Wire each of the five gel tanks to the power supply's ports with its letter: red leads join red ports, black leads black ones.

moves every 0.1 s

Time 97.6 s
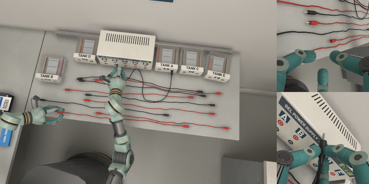C575 R472760352502540592596473510009t500488646i509505646m488508647e482776238 L397777297571564529559423525026t500521647i518490647m482490646e287733265

R455487522e470481523
R466495516
hold
R493499502
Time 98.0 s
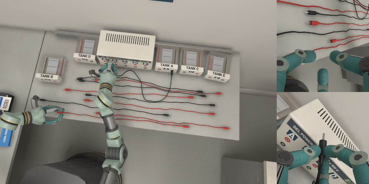C575 R462759358502540592596473510009t500488646i509505646m488508647e474771244 L397778297571564529559423525026t500521647i518490647m482490646e287733265

hold
hold
hold
B500500501
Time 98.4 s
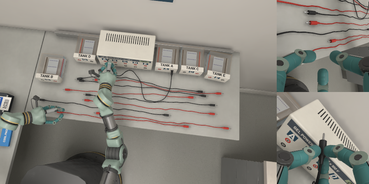C575 R462759358502540592596473510009t500488646i509505646m488508647e474771244 L397777297571564529559423525026t500521647i518490647m482490646e287733265

B499499511
B499499528
B498498546
B498497554
